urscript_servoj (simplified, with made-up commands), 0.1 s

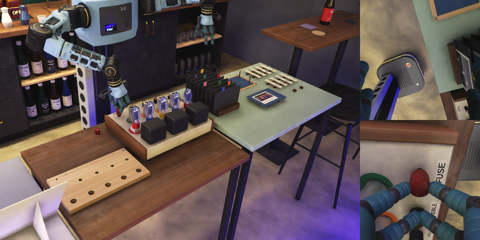R joints 94 60 -116 111 93 -59 -131, 428 -206 113, 0 23 -97, -100 2 0, 16, tips 19 -16 130, 19 16 131, -19 5 126, -19 -6 126. L joints 101 90 -85 117 -83 104 6, 372 399 305, 0 0 -100, 93 -37 0, 112, tips 19 66 131, 19 -66 131, -19 -66 131, -19 66 131. Torso joints 734. Base. Camera 1570 -1032 952, -57 62 -54, 70 71 7
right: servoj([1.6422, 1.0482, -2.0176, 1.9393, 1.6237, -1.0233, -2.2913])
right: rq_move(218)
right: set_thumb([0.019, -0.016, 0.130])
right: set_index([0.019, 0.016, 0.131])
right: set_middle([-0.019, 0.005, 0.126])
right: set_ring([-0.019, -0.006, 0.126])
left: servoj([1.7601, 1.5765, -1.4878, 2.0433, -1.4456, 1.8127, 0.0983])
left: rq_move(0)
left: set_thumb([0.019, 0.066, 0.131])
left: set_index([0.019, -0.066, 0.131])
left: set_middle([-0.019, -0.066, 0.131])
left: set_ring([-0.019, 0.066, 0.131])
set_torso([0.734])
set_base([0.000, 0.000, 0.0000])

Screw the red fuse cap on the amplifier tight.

right: servoj([1.6448, 1.0637, -2.0228, 1.9705, 1.5584, -1.0001, -2.0713])
right: rq_move(254)
right: set_thumb([0.019, 0.017, 0.109])
right: set_index([0.019, -0.029, 0.094])
right: set_middle([-0.019, -0.029, 0.097])
right: set_ring([-0.019, 0.028, 0.098])
left: servoj([1.7608, 1.5763, -1.4872, 2.0447, -1.4451, 1.8136, 0.1000])
set_base([0.000, 0.000, 0.0001])
